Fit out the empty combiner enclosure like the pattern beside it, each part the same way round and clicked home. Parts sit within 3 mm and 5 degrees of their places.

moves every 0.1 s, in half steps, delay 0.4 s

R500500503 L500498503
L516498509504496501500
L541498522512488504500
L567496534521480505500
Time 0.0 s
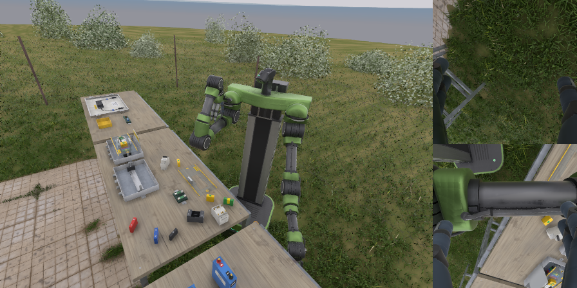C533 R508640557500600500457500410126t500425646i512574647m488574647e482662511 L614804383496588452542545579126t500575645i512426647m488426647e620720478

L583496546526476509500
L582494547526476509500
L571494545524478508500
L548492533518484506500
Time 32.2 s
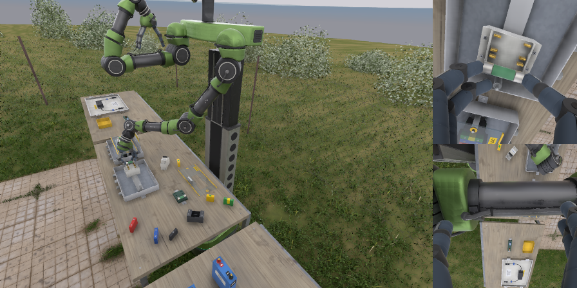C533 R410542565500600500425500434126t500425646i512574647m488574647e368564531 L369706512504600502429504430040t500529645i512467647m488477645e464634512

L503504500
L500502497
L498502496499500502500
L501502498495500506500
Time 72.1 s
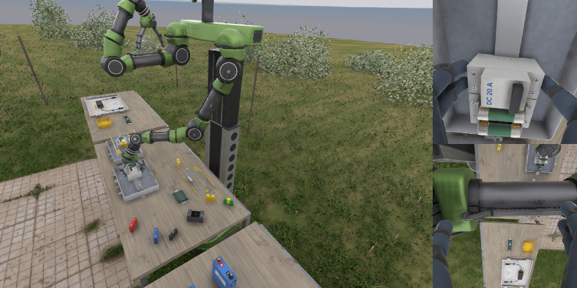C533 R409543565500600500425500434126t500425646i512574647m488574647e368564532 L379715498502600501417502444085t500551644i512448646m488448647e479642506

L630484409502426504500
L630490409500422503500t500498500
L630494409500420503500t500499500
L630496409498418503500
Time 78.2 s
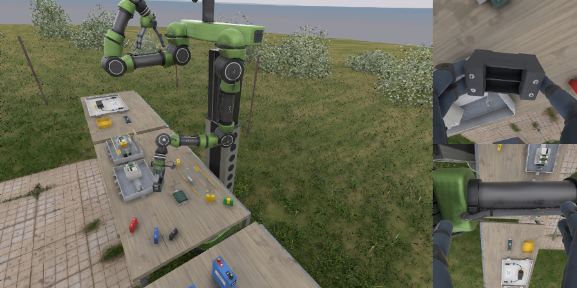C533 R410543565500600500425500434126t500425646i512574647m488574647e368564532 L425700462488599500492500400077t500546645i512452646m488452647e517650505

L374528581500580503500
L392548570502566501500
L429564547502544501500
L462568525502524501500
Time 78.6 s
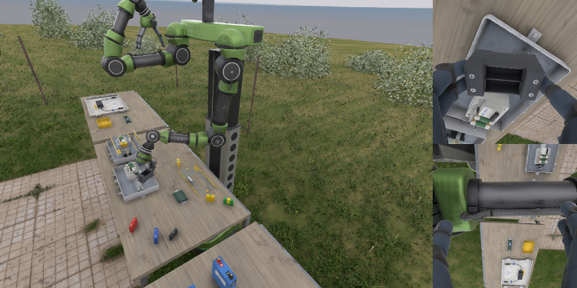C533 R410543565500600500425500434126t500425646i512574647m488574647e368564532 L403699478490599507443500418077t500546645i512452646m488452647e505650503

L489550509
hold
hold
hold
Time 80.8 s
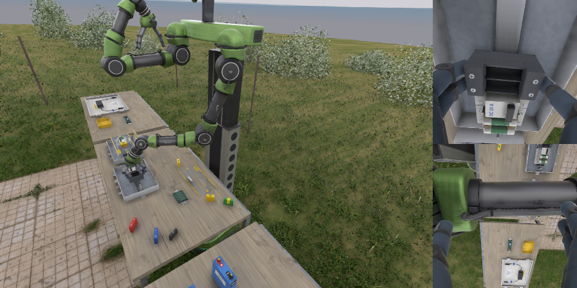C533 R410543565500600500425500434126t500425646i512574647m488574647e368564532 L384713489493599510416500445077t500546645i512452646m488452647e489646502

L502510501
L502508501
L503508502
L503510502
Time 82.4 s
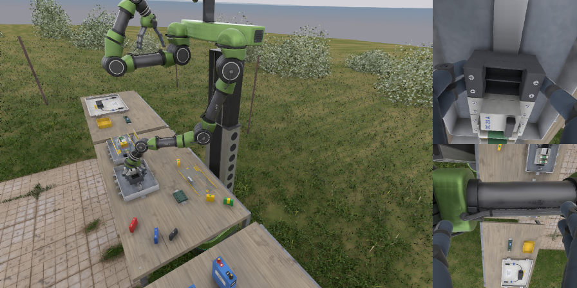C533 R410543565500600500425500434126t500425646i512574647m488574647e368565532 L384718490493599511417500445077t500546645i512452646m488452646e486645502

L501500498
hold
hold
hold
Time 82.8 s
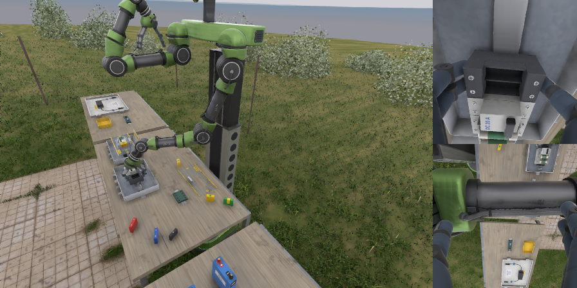C533 R410543565500600500425500434126t500425646i512574647m488574647e368565532 L384718490494599511417501445077t500546644i512452646m488452646e486645502

R504500501 L507498500501500498500t500479497i500518499m500518499
L509496501t500499500i500500501m500500501
Lt500501500i500498500m500498500
L508492503500498500500t500502500i500497500m500497500
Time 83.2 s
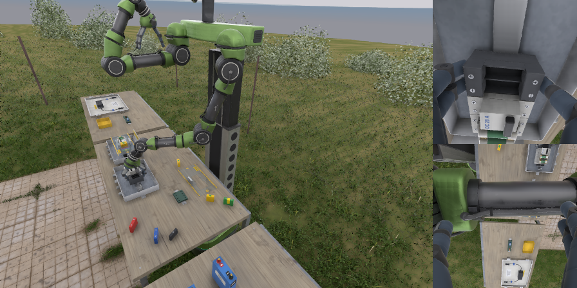C533 R410543565500600500425500434126t500425646i512574647m488574647e368564532 L383718490494599511417501445077t500546644i512451646m488451646e486645502

L512470507500486500500t500502500i500496500m500496500
L519448511500472500500t500508500i500493500m500493500
L527442520498448499500t500517501i500486500m500485500
L534450528498430499500t500517501i500489500m500489500
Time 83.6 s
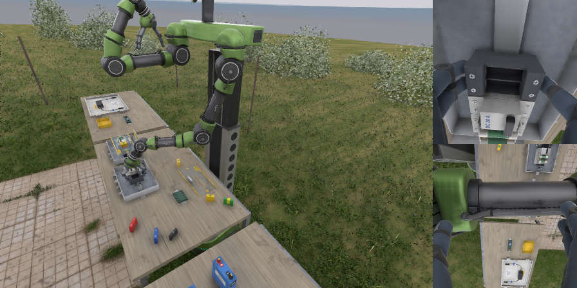C533 R409543565500600500425500434126t500425646i512574647m488574647e368564532 L384718490495599511417502445082t500549644i512450646m488450647e487645502

L538466533497416498500t500509501m500494500
L542476533497412498500t500501500
L542482533498410499500t500497500
L544484535499410502500
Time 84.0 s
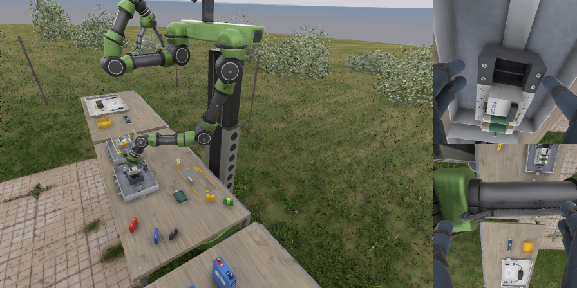C533 R410543565500600500425500434126t500425646i512574647m488574647e368564532 L387711492493599510428502430105t500562645i512439647m488439647e490647504

L546486536502412507500
L549488538506412512500
L553492539511416518500
L555492540517418525500
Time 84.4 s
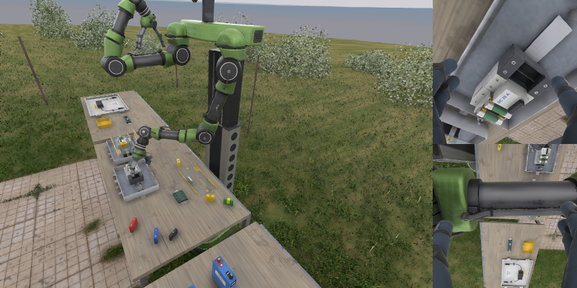C533 R410543565500600500425500434126t500425646i512574647m488574647e368565532 L393707497490599505471502404113t500566645i512436646m488436647e491647507

L554494537523420529500
L550494537528420530500
L546496531531420525500
L542498531533420519500
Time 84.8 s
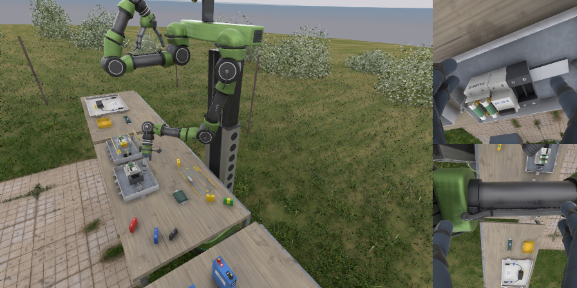C533 R410543565500600500425500434126t500425646i512574647m488574647e368564532 L400705503482598502515504401112t500565645i512436646m488436647e493647508

L539498528534420515500
L537498527535418510500
L536498526535418506500
L536498526536418504500
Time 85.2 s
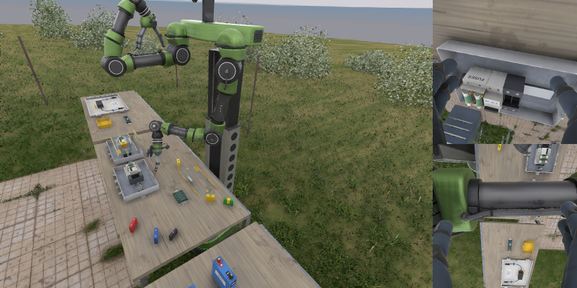C533 R410543565500600500425500434126t500425646i512574647m488574647e368565532 L408704509465594503555523420112t500565645i512436646m488436647e503649507

L533498526537418500500
L534498525535418496500
L533498526536418492500
L533500526535418489500
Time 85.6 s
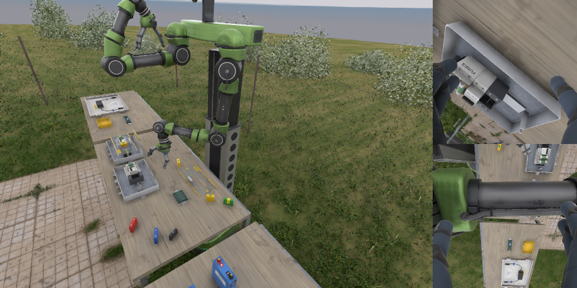C533 R410543565500600500425500434126t500425646i512574647m488574647e368565532 L414704514457590503582541460112t500565645i512436646m488436647e509650506

L533500526535418486500
L534500528533418482500
L536500529531420478500
L538500530529420474500
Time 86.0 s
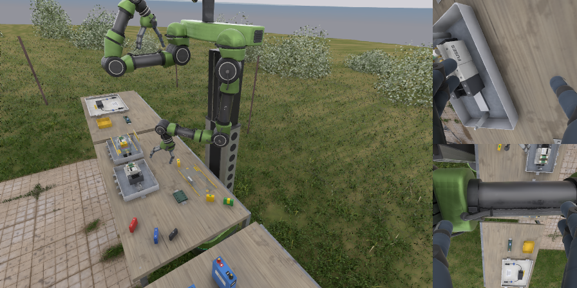C533 R410543565500600500425500434126t500425646i512574647m488574647e368565532 L419703518457590500590543510112t500565645i512436646m488436647e513650506

L541502532525422469500
L543502536522422464500
L548504540515424459500
L550506544511424458500
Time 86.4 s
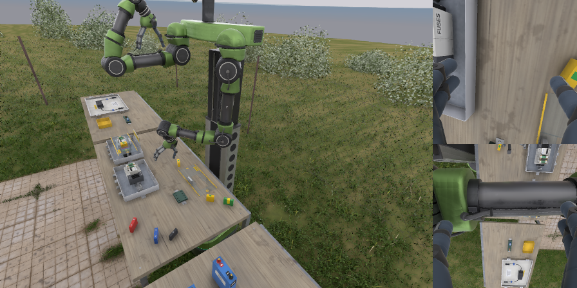C533 R410543565500600500425500434126t500425646i512574647m488574647e368565532 L424704523466594499576528558112t500565645i512436646m488436647e516650505

L551510542506426468500
L546512539504428478500
L539518531503438490500
L529520521502452497500
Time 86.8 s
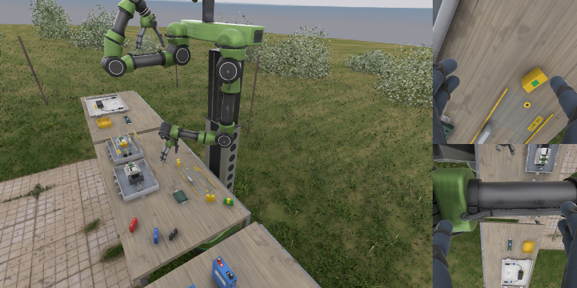C533 R410543565500600500425500434126t500425646i512574647m488574647e368565532 L431704529485599500546507589112t500565645i512436646m488436647e518650505

L519516511500470500500
hold
L503502502
hold
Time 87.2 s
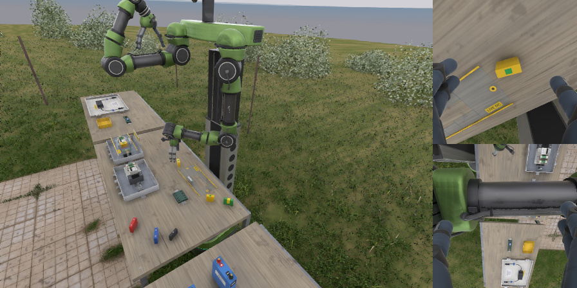C533 R410543565500600500425500434126t500425646i512574647m488574647e368565532 L439706535501600500506500600112t500565645i512436646m488436647e523650504

hold
hold
hold
L500522500t500495500i500505500m500503499
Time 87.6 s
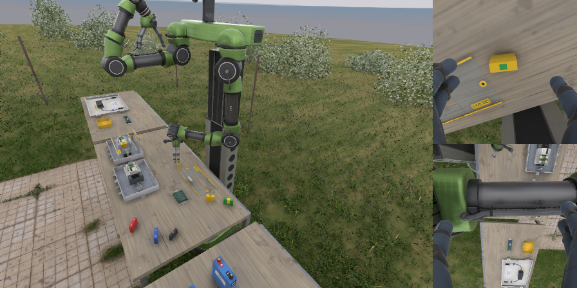C533 R410543565500600500425500434126t500425646i512574647m488574647e368565532 L441708537501600500493500600112t500565645i512436646m488436647e527650503

L498544499t500487500i500512500m500511499
L497558500499500502500t500487500i500512500m500511500
L497554500t500487500i500512500m500512500
L499542502t500487500i500512500m500513500
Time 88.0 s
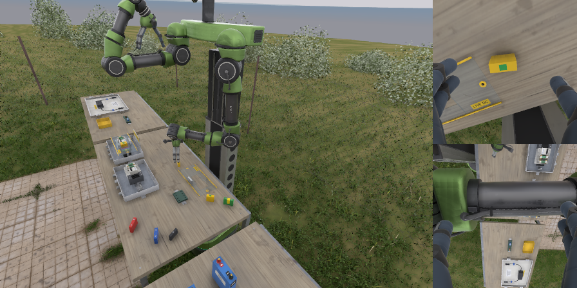C533 R410543565500600500425500434126t500425646i512574647m488574647e368565532 L441709537501600500493500600112t500565645i512436646m488436647e527650503

L500530500t500487500i500512500m500512500
L502518501t500488500i500512500m500512500
Lt500488500i500512500m500512500
Lt500488500i500512500m500512500
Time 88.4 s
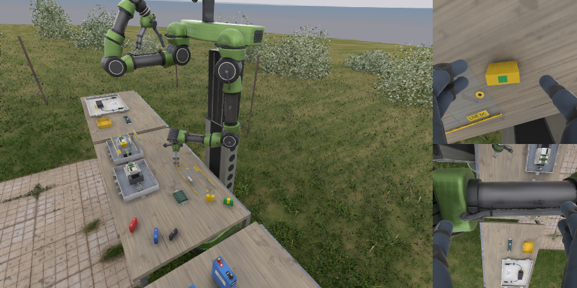C533 R410543565500600500425500434126t500425646i512574647m488574647e368565532 L441717536500600500493500600083t500550645i512450646m488449647e526650503

Lt500489500i500512500m500512500
Lt500495500i500506500m500510500
Lt500496500i500505500m500505500
Li500501500m500501500
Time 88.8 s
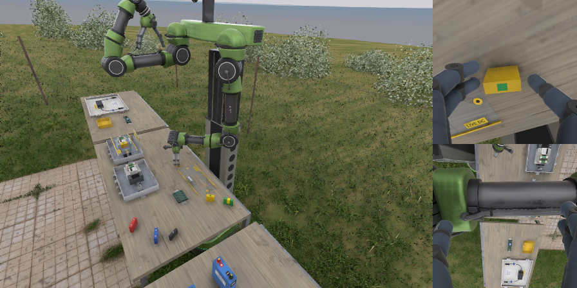C533 R410543565500600500425500434126t500425646i512574647m488574647e368565532 L440721537500600500493500600054t500535645i512464647m488464647e525650503

Lt500493498i500504499m500503499
Lt500490497i500506498m500507498
Lt500490497m500509498
L498490496502512501500t500490498i500506499m500512497
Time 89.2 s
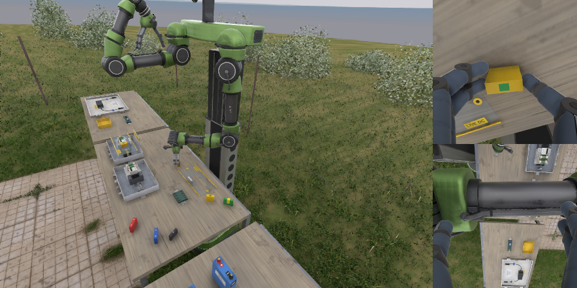C533 R410543565500600500425500434126t500425646i512574647m488574647e368565532 L440721537500600500493500600039t500529646i512473647m488471647e525650503

L488476489502530501500t500492498m500513497
L477464478500552503500t500492498
L465460470500570507500
L458464462497582518500
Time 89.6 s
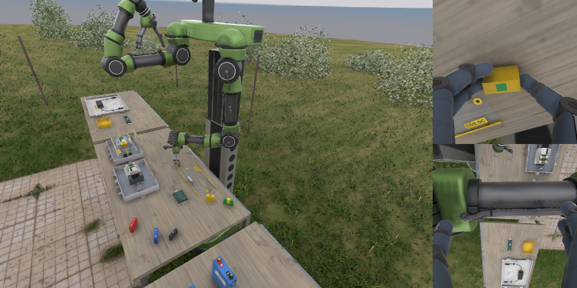C533 R410543565500600500425500434126t500425646i512574647m488574647e368565532 L440721537500600500493500600034t500525644i512478645m488470647e525650503

L455466460493584530500
L458470459490582537500
L458474462487582542500
L464478464481582540500
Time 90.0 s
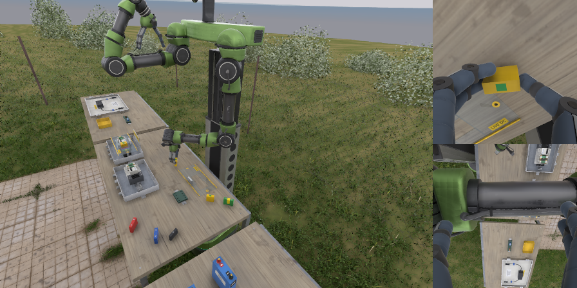C533 R410543565500600500425500434126t500425646i512574647m488574647e368565532 L436715533497600501523500597032t500524645i512481645m488470647e520650505

L465480467476584537500
L468482469473584530500
L467484471471584523500
L470486473469586519500
